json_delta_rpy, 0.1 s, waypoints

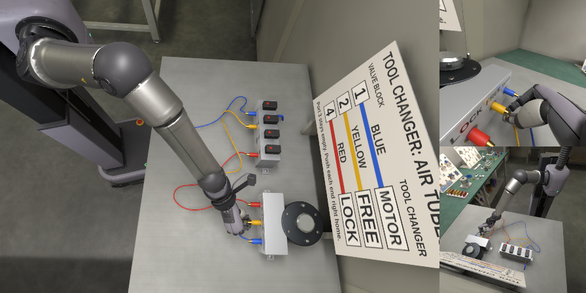R 460 -611 47, 56 -16 -81, -27 -96 0, 0, tips 10 33 105, 14 45 106, 6 37 53, -9 35 47. Base. Camera 341 -598 705, 14 33 -93, 97 -25 5

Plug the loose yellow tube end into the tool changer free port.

{"arm": {"position": {"x": -4.7, "y": 1.6, "z": 0.1}, "rotation": {"roll": 0.1, "pitch": -0.2, "yaw": -0.1}, "thumb": {"thumb_x": 5.0, "thumb_y": 23.7, "thumb_z": -10.4}, "index": {"index_x": 4.9, "index_y": -25.9, "index_z": -12.6}, "middle": {"middle_x": 0.0, "middle_y": 0.0, "middle_z": -0.1}, "ring": {"ring_x": 0.0, "ring_y": 0.0, "ring_z": -0.1}}}
